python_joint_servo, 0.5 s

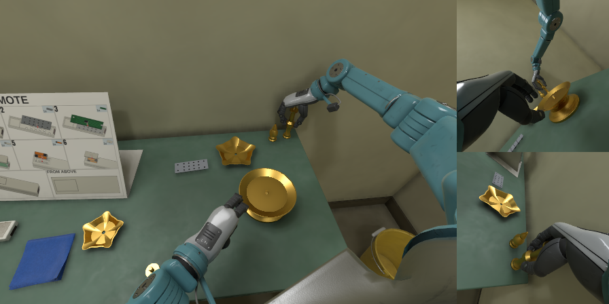R joints 57 56 -46 50 100 -62 -61, 552 -495 69, -1 0 -100, 79 61 -1, 23, tips 15 25 124, 21 63 125, 4 62 125. L joints 24 17 -72 117 -14 -31 35, 319 -153 104, 34 -58 -74, -37 64 -67, 30, tips 15 -24 125, 21 -69 125, 4 -69 125. Torso joints 299. Base. Head -28 49. Camera 140 -36 572, 58 -31 -75, -46 -89 0
right.servo_j([0.988, 0.983, -0.801, 0.870, 1.751, -1.074, -1.070])
right.gripper.move(0.023)
right.move_thumb(0.015, 0.025, 0.124)
right.move_index(0.021, 0.063, 0.125)
right.move_middle(0.004, 0.062, 0.125)
left.servo_j([0.416, 0.296, -1.264, 2.035, -0.246, -0.534, 0.606])
left.gripper.move(0.030)
left.move_thumb(0.015, -0.024, 0.125)
left.move_index(0.021, -0.069, 0.125)
left.move_middle(0.004, -0.069, 0.125)
torso.move(0.299)
base.move(0.000, 0.000, 0.000)
head.move(-0.483, 0.851)

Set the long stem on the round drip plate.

right.servo_j([1.004, 1.049, -0.786, 0.983, 1.752, -1.138, -1.033])
right.gripper.move(0.008)
right.move_thumb(0.016, 0.043, 0.120)
right.move_index(0.021, 0.051, 0.121)
right.move_middle(0.004, 0.056, 0.123)
